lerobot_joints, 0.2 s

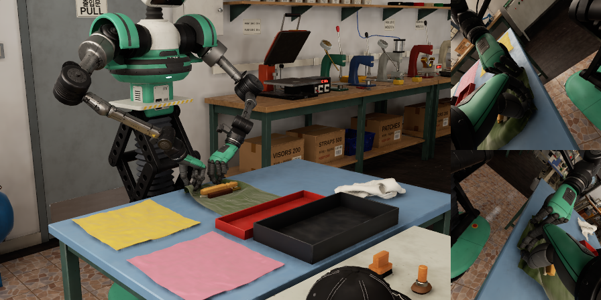R joints 45 60 -89 105 89 -31 -52, 313 -138 13, -1 1 -100, 14 99 1, 0, tips 16 43 122, 23 56 124, 6 56 124, -10 43 56, -22 42 51. L joints 39 31 -76 91 75 -49 -51, 331 -21 13, 0 -2 -100, 12 99 -2, 0, tips 16 -44 121, 23 -56 124, 6 -55 123, -10 -43 56, -22 -41 51. Torso joints 399. Base. Camera 1519 -1347 555, -64 73 -23, 76 65 -1
{"right_j1.pos": 45.4, "right_j2.pos": 59.9, "right_j3.pos": -89.2, "right_j4.pos": 105.2, "right_j5.pos": 88.8, "right_j6.pos": -30.9, "right_j7.pos": -51.7, "right_grip.pos": 0, "right_thumb_x.pos": 15.8, "right_thumb_y.pos": 42.9, "right_thumb_z.pos": 121.6, "right_index_x.pos": 23.2, "right_index_y.pos": 56.1, "right_index_z.pos": 123.9, "right_middle_x.pos": 6.3, "right_middle_y.pos": 55.7, "right_middle_z.pos": 123.6, "right_ring_x.pos": -9.7, "right_ring_y.pos": 42.8, "right_ring_z.pos": 55.9, "right_little_x.pos": -22.0, "right_little_y.pos": 42.1, "right_little_z.pos": 51.1, "left_j1.pos": 38.6, "left_j2.pos": 30.7, "left_j3.pos": -75.6, "left_j4.pos": 91.3, "left_j5.pos": 74.7, "left_j6.pos": -49.2, "left_j7.pos": -51.1, "left_grip.pos": 0, "left_thumb_x.pos": 15.8, "left_thumb_y.pos": -43.7, "left_thumb_z.pos": 121.3, "left_index_x.pos": 23.1, "left_index_y.pos": -55.9, "left_index_z.pos": 123.5, "left_middle_x.pos": 5.5, "left_middle_y.pos": -55.0, "left_middle_z.pos": 123.1, "left_ring_x.pos": -10.0, "left_ring_y.pos": -43.4, "left_ring_z.pos": 55.7, "left_little_x.pos": -21.6, "left_little_y.pos": -41.4, "left_little_z.pos": 50.7, "t1.pos": 398.9, "forward.pos": 0.0, "left.pos": 0.0, "turn_left.pos": 0.0}

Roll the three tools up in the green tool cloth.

{"right_j1.pos": 45.3, "right_j2.pos": 59.4, "right_j3.pos": -89.4, "right_j4.pos": 104.7, "right_j5.pos": 88.5, "right_j6.pos": -30.9, "right_j7.pos": -51.6, "right_grip.pos": 0, "right_thumb_x.pos": 16.9, "right_thumb_y.pos": 49.5, "right_thumb_z.pos": 119.3, "right_index_x.pos": 22.7, "right_index_y.pos": 52.3, "right_index_z.pos": 122.8, "right_middle_x.pos": 6.1, "right_middle_y.pos": 53.3, "right_middle_z.pos": 122.3, "right_ring_x.pos": -9.8, "right_ring_y.pos": 43.0, "right_ring_z.pos": 55.8, "right_little_x.pos": -21.4, "right_little_y.pos": 41.2, "right_little_z.pos": 51.6, "left_j1.pos": 38.6, "left_j2.pos": 30.3, "left_j3.pos": -75.8, "left_j4.pos": 90.8, "left_j5.pos": 74.2, "left_j6.pos": -49.1, "left_j7.pos": -50.9, "left_grip.pos": 0, "left_thumb_x.pos": 16.8, "left_thumb_y.pos": -49.6, "left_thumb_z.pos": 119.1, "left_index_x.pos": 22.0, "left_index_y.pos": -51.9, "left_index_z.pos": 122.4, "left_middle_x.pos": 5.4, "left_middle_y.pos": -52.7, "left_middle_z.pos": 122.0, "left_ring_x.pos": -10.1, "left_ring_y.pos": -43.0, "left_ring_z.pos": 55.7, "left_little_x.pos": -20.9, "left_little_y.pos": -40.5, "left_little_z.pos": 51.5, "t1.pos": 398.7, "forward.pos": 0.0, "left.pos": 0.0, "turn_left.pos": 0.0}
